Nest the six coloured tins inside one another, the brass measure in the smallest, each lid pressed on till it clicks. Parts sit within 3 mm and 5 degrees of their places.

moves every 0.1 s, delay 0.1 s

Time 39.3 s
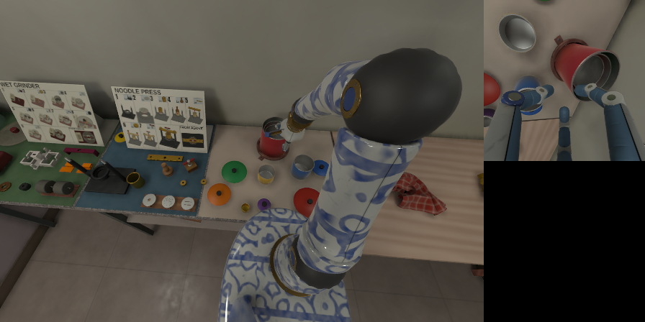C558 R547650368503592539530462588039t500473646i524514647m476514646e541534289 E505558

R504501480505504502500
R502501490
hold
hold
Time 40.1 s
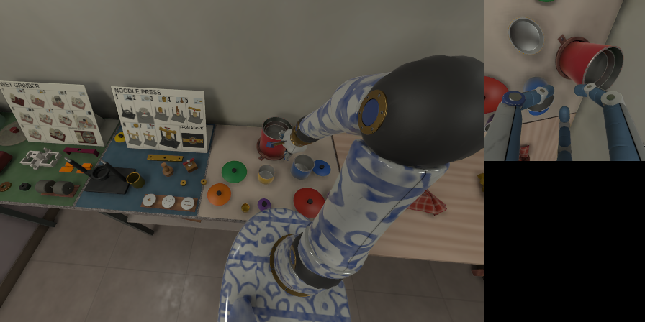C558 R548650360503589545535457583037t500473646i523513647m477514646e542531281 E505558

B486512500
B481516500
B477520500
B473523500
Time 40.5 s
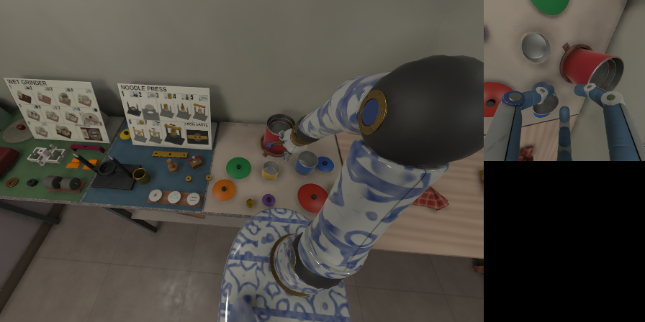C558 R548650360503589545535457583037t500473646i523513647m477514646e543531282 E505558

B470526500
B468528500
B467529500
B467529500
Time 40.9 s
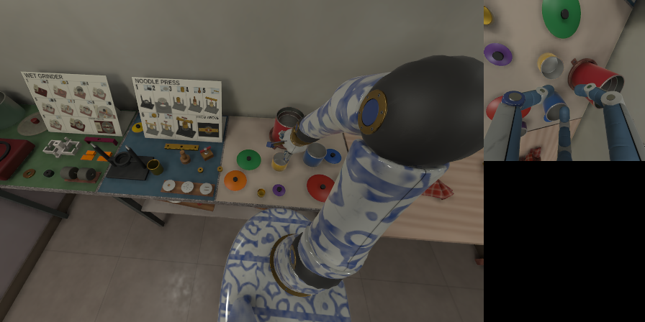C558 R548650360503589545535457583037t500473646i523513647m477514646e542531281 E505558

B467528500
B469527500
B472524500
B476521500
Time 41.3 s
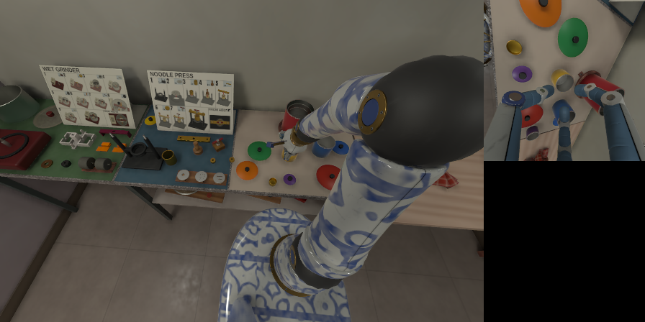C558 R548650360503589545535457583037t500473646i523513647m477514646e544531283 E505558

B480517500
B485513500
B491508500
B496504500
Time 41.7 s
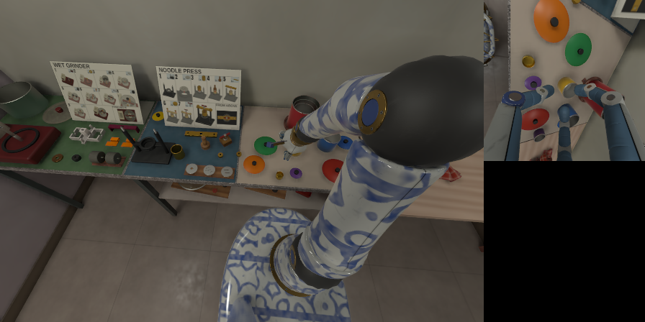C558 R548650360503589545535457583037t500473646i523513647m477514646e543531282 E505558

hold
hold
hold
R501508498498500500500
R501517496495501501500
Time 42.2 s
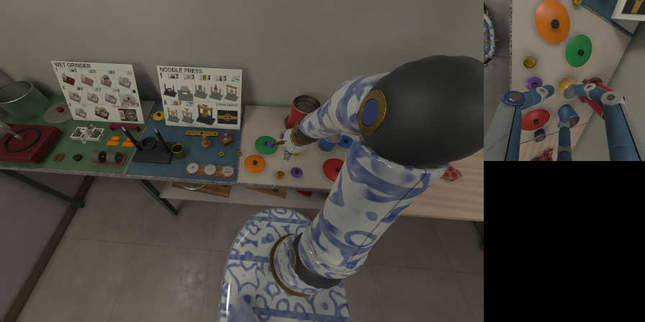C558 R548650360503589545535457583037t500473646i523513647m477514646e542531281 E505558

R502527495490502501500
R503535494485502501500
R503537494483502502500
R503536494482502502500
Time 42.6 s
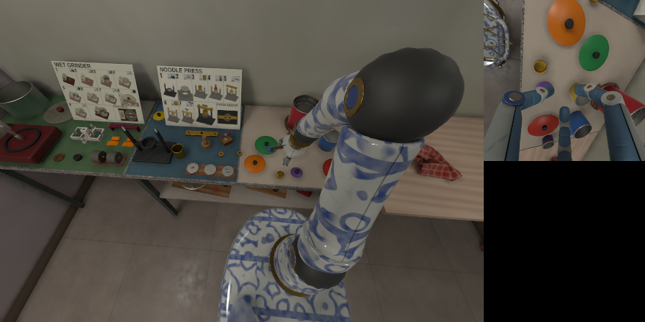C558 R549662358502595531537470588037t500473646i523513647m477514646e543536293 E505558

R503536495482502501500
R502535496484502501500
R501528498489502501500
R501519499495501500500
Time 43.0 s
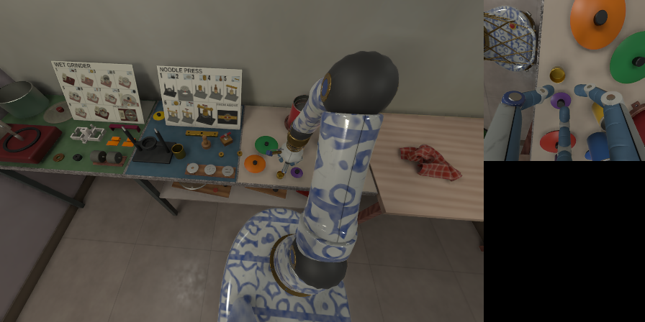C558 R550677355501600508540493591037t500473646i523513647m477514646e544546310 E505558

R500509500498500500500
R500503500
hold
hold
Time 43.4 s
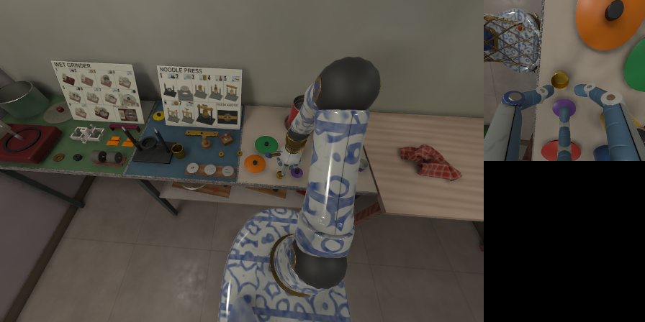C558 R550684354500600499541501591037t500473646i523513647m477514646e544551315 E505558

R500499500
hold
hold
R498505502t500502500i497499500m502498500
R495510504t500505500i495498500m504497500
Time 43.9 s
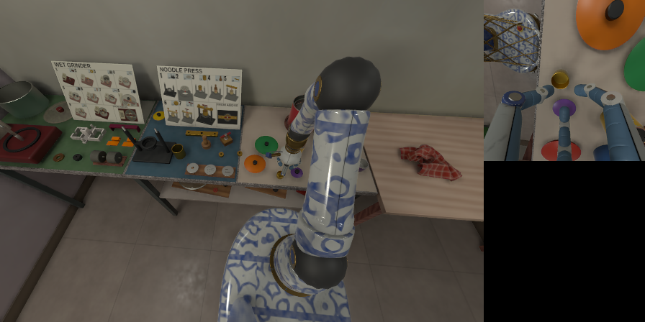C558 R550684355500600500541500591037t500473646i523513647m477514646e544551315 E505558

R495513504i495498500
R497514503t500505500i495497500m504498500
R499513501t500505500i495497500m504498500
R500509500t500505500i495497500m504498500
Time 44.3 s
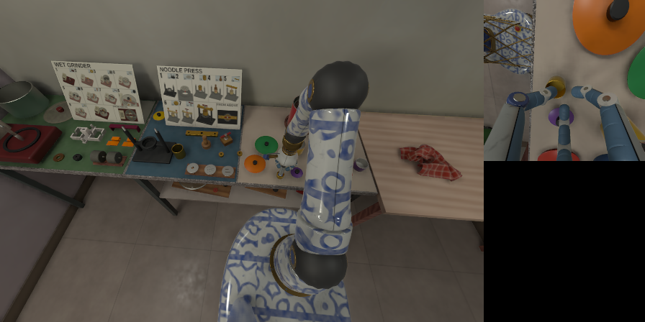C558 R548690356500600499541501591026t500479646i518510647m481511647e543555319 E505558

R500504500t500505500i495497500m504498500
Rt500505500i495497500m504497500
Rt500505500i495497499m504497500
Rt500505500i495497499m504497500
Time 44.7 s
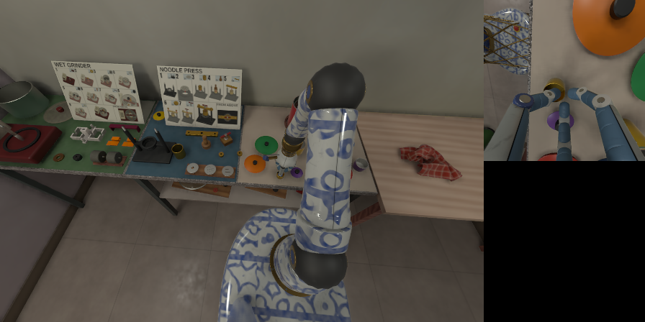C558 R548692356500600500541500591014t500485646i512507647m486508647e543556321 E505558

Rt500505500i495497500m505498500
Rt500505500m505498500
Rt500500499i500499500m505498500
Rt500499500m505497500
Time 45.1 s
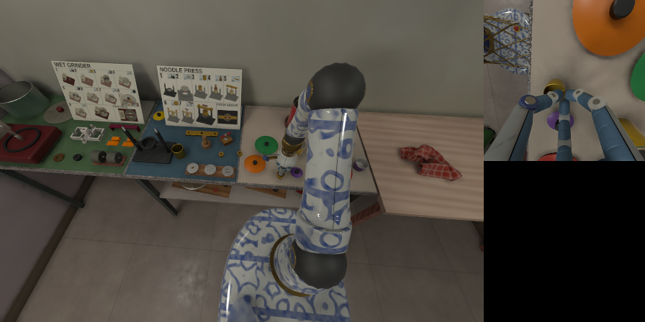C558 R548692356500600500541500591004t500490647i508505647m491506647e543556321 E505558

R500499500i501500499m505497499
R500492500t500505499i495497498m503498498
R502482500t500510496i489494495m507495495
R513471500503501499500t500513493i485492491m511493491
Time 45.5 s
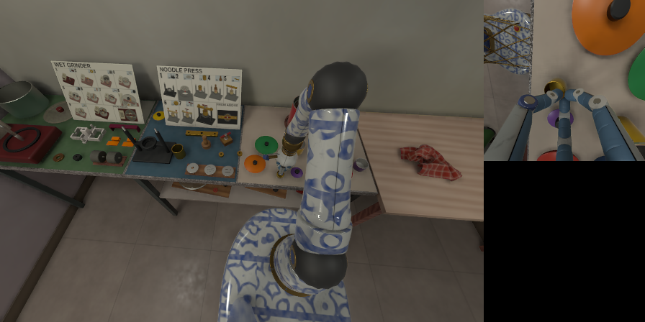C558 R548689356500600500541500591002t500489647i508504647m494504647e543555320 E505558

R525465502506502498500i486492491m512492491
R536469502510502497500t500512494i487491492
R544478503514503496500i487491492
R548485504516504494500
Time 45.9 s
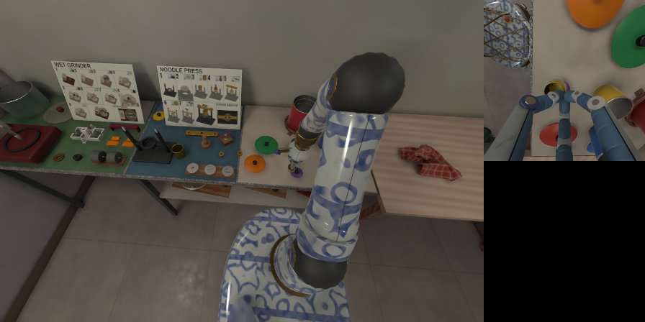C558 R561676357504599512544487589000t500491646i506504646m494504646e547546309 E505558

R549489503516505493500
R550492503515506493500m513492491
R553495504513506493500
R553497505509506494500
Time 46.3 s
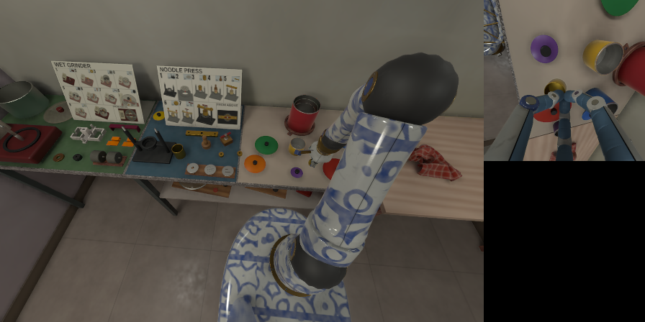C558 R584671360515593534548463579000t500491647i506504646m494504646e556542302 E505558

R552498505505506495500
R553498506501507497500i488490491
R554499506498507498500
R553500506496506500500
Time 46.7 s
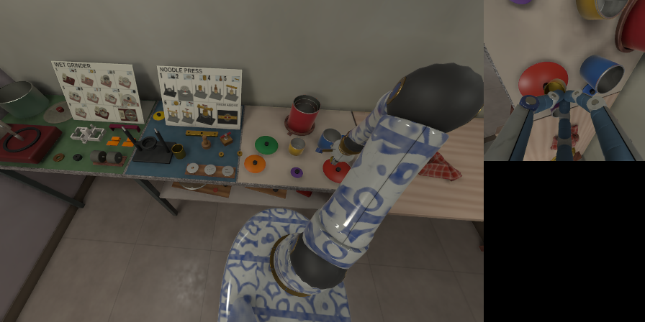C558 R608670362524590537553456572000t500491647i506504646m494504646e567545302 E505558

R552501506495506501500
R553502505495506502500
R552504506496505502500
R551508506498504502500
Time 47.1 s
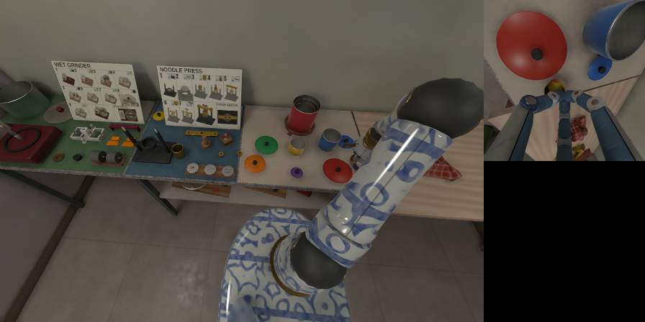C558 R632671364525593528561463570000t500491647i506504646m494504646e578553304 E505558

R546512505499503502500
R531514503499502501500
R516514502
R505508501
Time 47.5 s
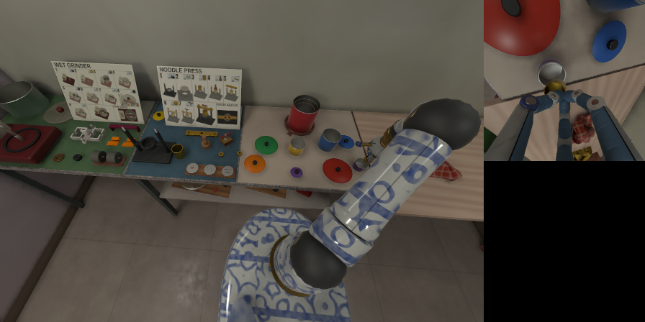C558 R648677366523594524564467569000t500491647i506504646m494504646e590564307 E505558

hold
hold
Ri489489492m513492492
R500500500
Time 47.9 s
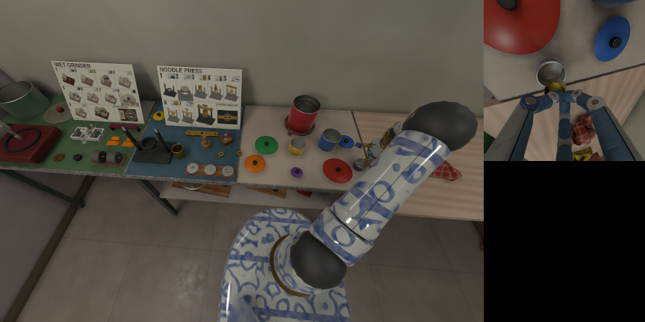C558 R649678366523594525564466569000t500491647i506504646m494504646e591566308 E505558

hold
hold
R496501500500500501500
R493503500499500502500
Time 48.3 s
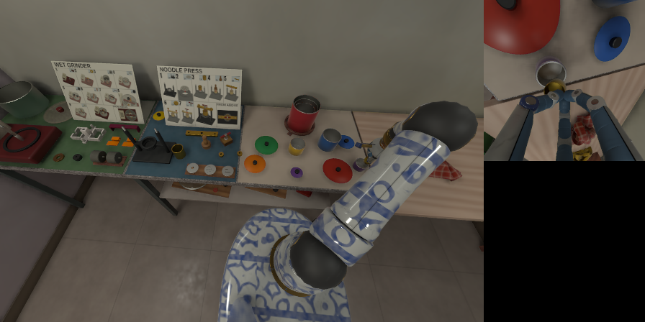C558 R649678366523594525564466569000t500491647i506503647m494504646e591566308 E505558

R493505500
R494506500499500501500
R497509499m512491492
R500512499
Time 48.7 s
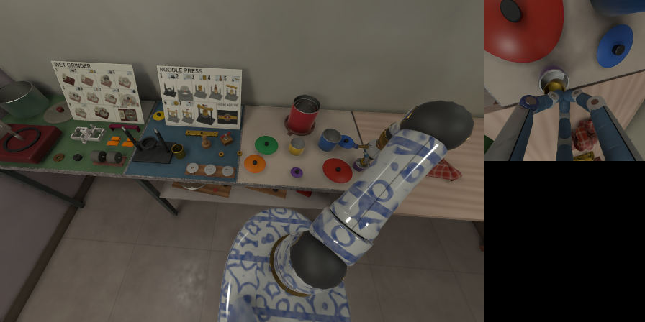C558 R646681366521595523565469569000t500491647i506503647m494504646e591567308 E505558

R500514500
R500514500
R500511500
R500507500
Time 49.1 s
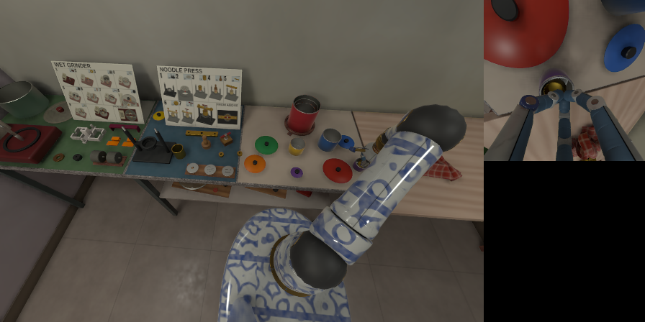C558 R646687366521595523565469569000t500490647i506503647m494504646e592570310 E505558

hold
hold
hold
Rt500506497i494494496m506495496
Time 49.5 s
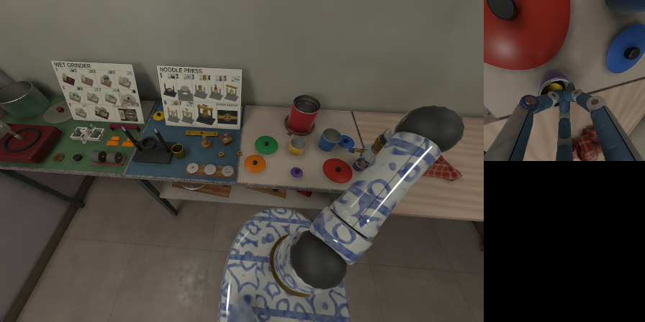C558 R646688366521595523565469569000t500491647i507503647m495504646e593571311 E505558

Rt500499500i499500500m501500500
R500499500i501500500m499500500
R500498500t500499500i501501500m499501500
R500497500t500499499i502501499m498501499
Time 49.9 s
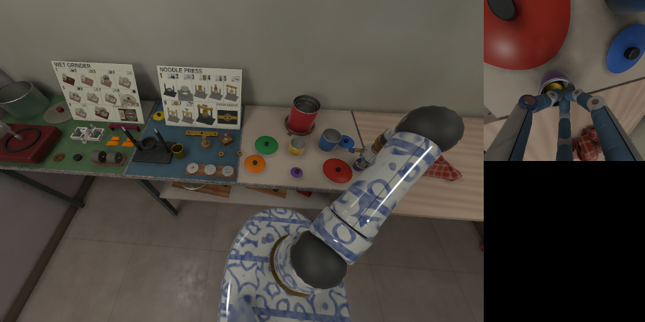C558 R646688366521595523565469569003t500488647i508504647m493504647e593571310 E505558

R500497500t500498499i502501499m498501499
R500497500t500494499i506503500m494503500
R500496500t500496500i505503500
R500495500498500502500
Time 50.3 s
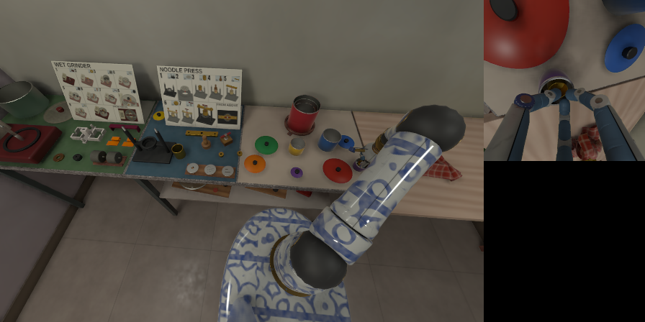C558 R646687366521595523565469569008t500486647i510505646m491506646e592570310 E505558

R500495500496500504500m497501500
R501494500493501506500i501501500
R503492499490501509500
R504492498489501510500
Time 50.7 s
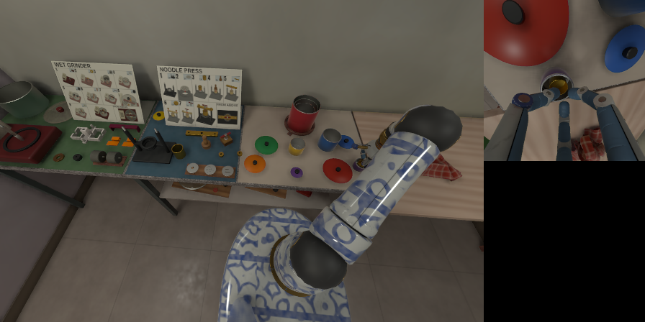C558 R646684366514598515568479571016t500483647i514508646m486508646e593572311 E505558

R504493497489501509500
R503495497492500507500
R502497498495500505500
hold
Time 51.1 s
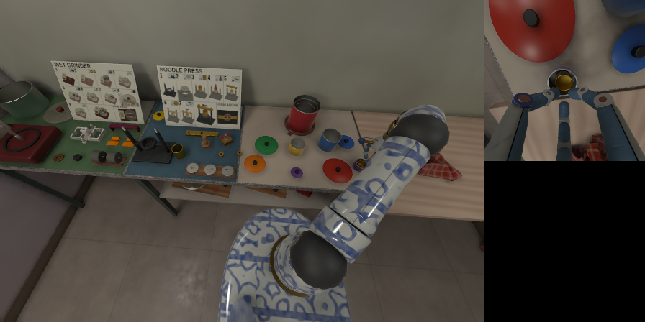C558 R648681364502600501570498572017t500483647i514508646m486508646e595579313 E505558

hold
hold
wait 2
R503501505t500495500i505503500m495503500
R505502510t500489500i510506500m490506500
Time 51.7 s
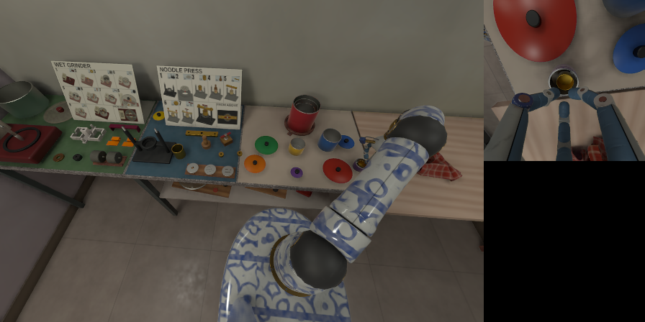C558 R648681364500600500570500572017t500483647i514508646m486508646e596581314 E505558

R505504512t500487500i512507500m488507500
R504504511
R503505508500500500500
R502506506
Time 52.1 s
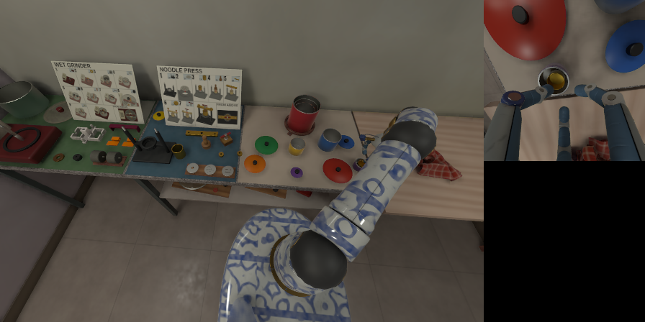C558 R650683369500600500570500572041t500471647i525514646m475514646e597588316 E505558

R501507503
R500509501
R500510500
R500511500
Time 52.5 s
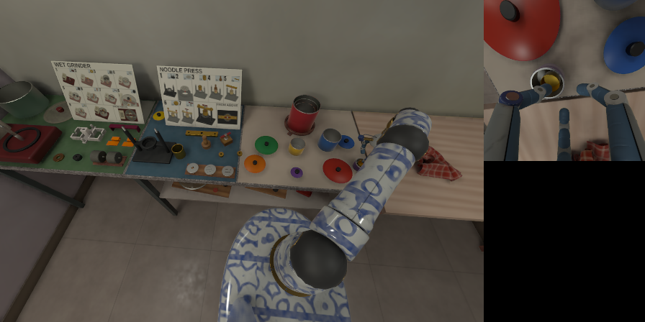C558 R651686370500600500570500572045t500469647i527515646m473515646e598592317 E505558

R500509500
R500506500
R498504499
R496501498
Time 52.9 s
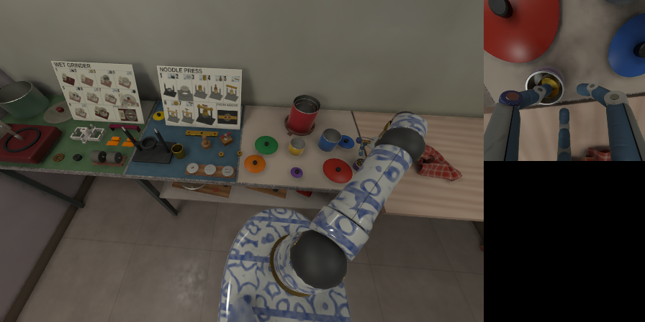C558 R651690370500600500570500572045t500469647i527515646m473515646e598594318 E505558

R495499498
R496500498
R498500499
hold
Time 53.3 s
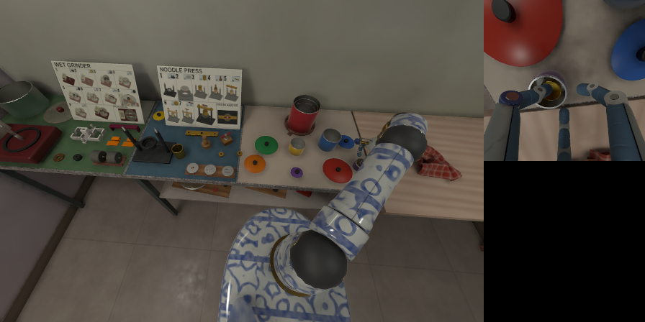C558 R649691370500600500570500572045t500469647i527515646m473515646e598592318 E505558

R500498500
R501496500
R502492500
R500488499
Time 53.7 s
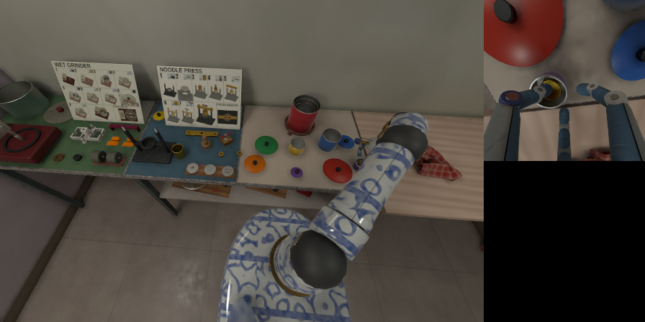C558 R649690369500600500570500572045t500469647i527515646m473515646e597592317 E505558

R497484494
R495481489
R495486487
R495493488
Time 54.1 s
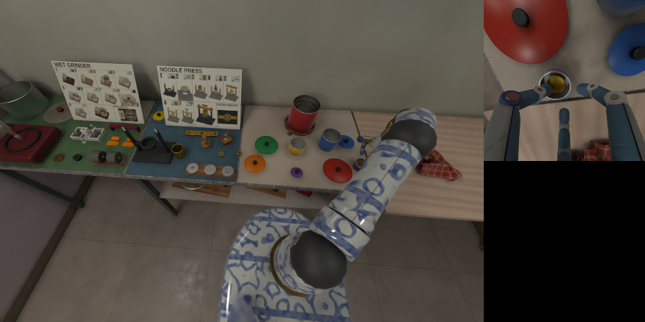C558 R648683367501600500570499572045t500469647i527515646m473515646e596584315 E505558

R497497494
R499499498
hold
hold
hold
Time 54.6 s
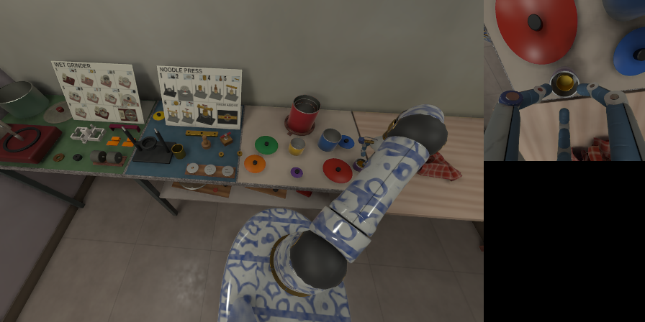C558 R647682364500600500570500572045t500469647i527515646m473515646e595580314 E505558

R498493500
R495486500
R483485497505500496500
R470488495509501491500
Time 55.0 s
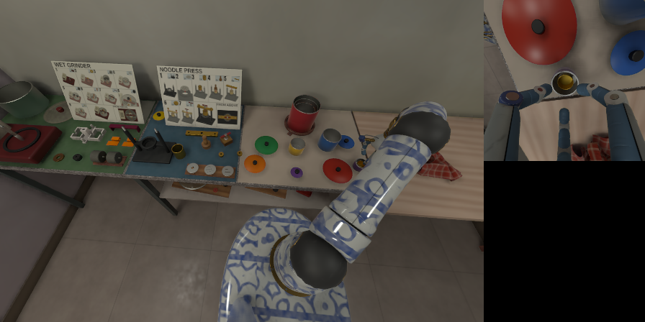C558 R645678364501600501570498572045t500469647i527515646m473515646e594578313 E505558

R461490493512501490500
R458494493513500490500
R457498492514500490500
R455499492514500492500
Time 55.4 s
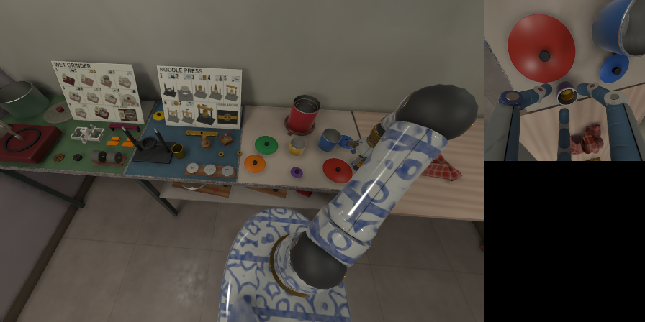C558 R628674362517596520568473569045t500469647i527515646m473515646e582557307 E505558

R452500492512500495500
R451501492509500498500
R450501493503499502500
R450501494497499506500
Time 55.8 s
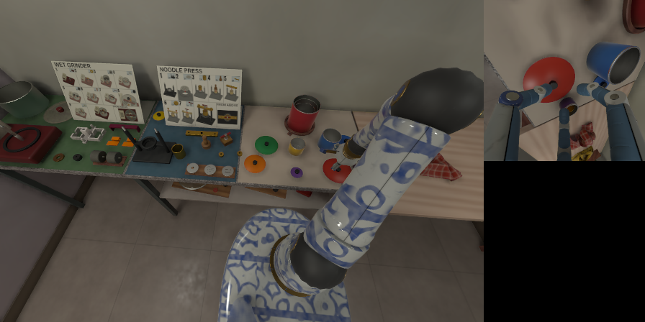C558 R609674359524590535565458563045t500469647i527515646m473515646e571547303 E505558

R453502495491500509500
R455503495487500511500
R457504496485500510500
R458506496485500509500
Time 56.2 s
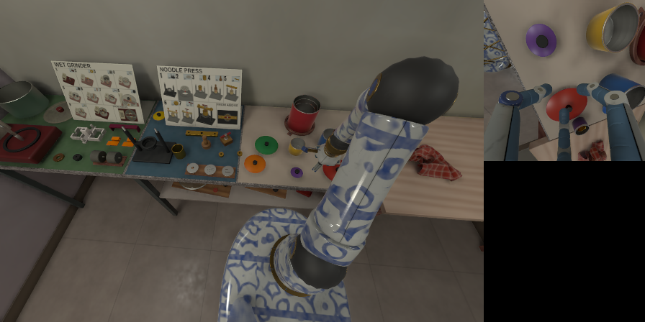C558 R585675356511597523570476568045t500469647i527515646m473515646e560545304 E505558

R460511497485500508500
R465515497485500506500
R478517498490500504500
R490515499
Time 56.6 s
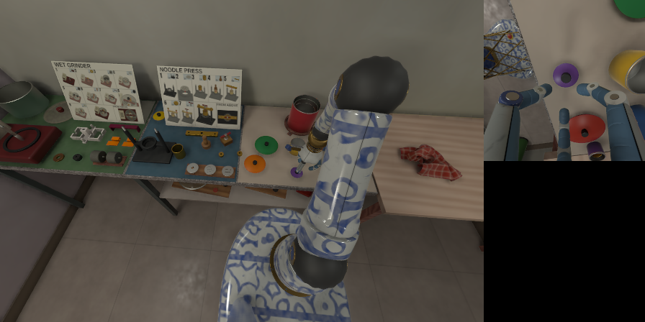C558 R569681354501600501571498570045t500469647i527515646m473515646e552549312 E505558

R497509499
hold
hold
hold
hold
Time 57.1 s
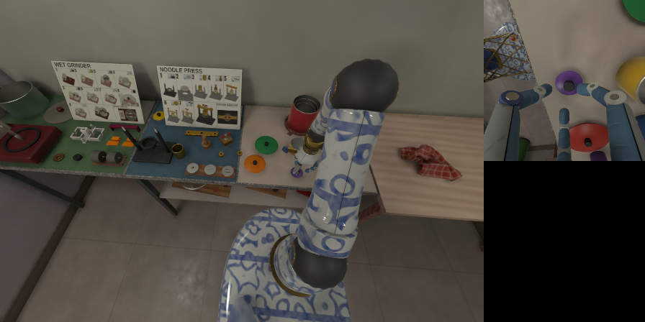C558 R567684354500600500571500570045t500469647i527515646m473515646e551552315 E505558

R500506503t500505500i496498500m504498500
R500513505
R500515506t500505500i496498500m504498500
R500515504t500505500i496498500m504498500
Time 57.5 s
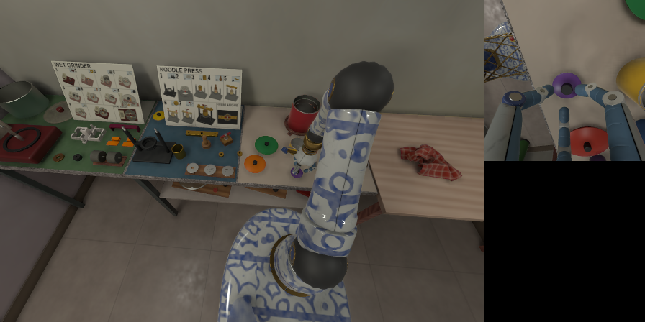C558 R567688355500600500571500570038t500474647i524514646m476514646e552554318 E505558

R500512502t500505500i496498500m504498500
R500508501t500505500i496498500m504498500
R500504500t500505500i496498500m504498500
Rt500505500i496498500m504498500
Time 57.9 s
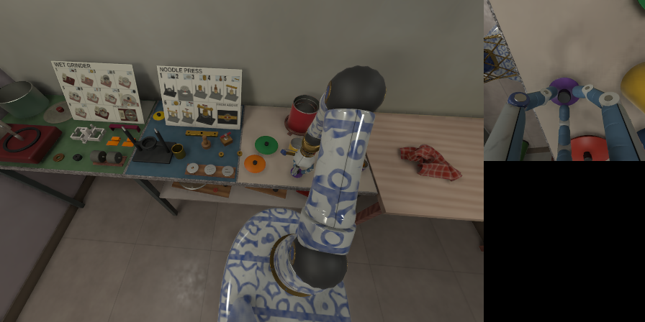C558 R567693356500600500571500570028t500480647i520511646m480511646e553558321 E505558

Rt500505500i496498500m504498500
Rt500500499i496497500m504497500
Rt500499500i496497500m504497500
Rt500502500i499499500m501499500
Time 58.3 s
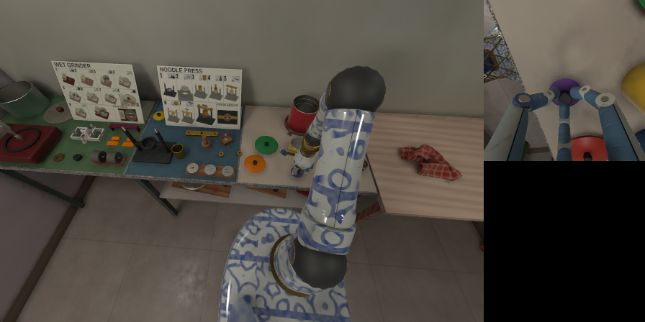C558 R567693356500600500571500570020t500483647i516509647m484509647e553558321 E505558

Rt500512495i488493493m512493493
Rt500521489i476487484m524487484
Rt500526483i469482475m531483475
Rt500525485m530483477
